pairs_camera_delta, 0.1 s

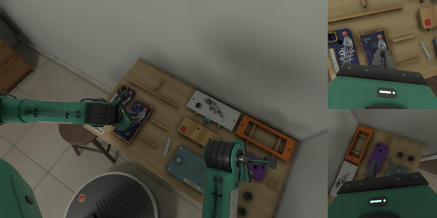R 266 180 619, 60 33 73, -2 92 -40, 34. L -120 32 812, 44 8 89, 56 75 -35, 13. Base. Camera 804, -1 -40 -91

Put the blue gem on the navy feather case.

R: position x=+0 y=+0 z=+0 | L: position x=+9 y=-3 z=+6 grip=-4
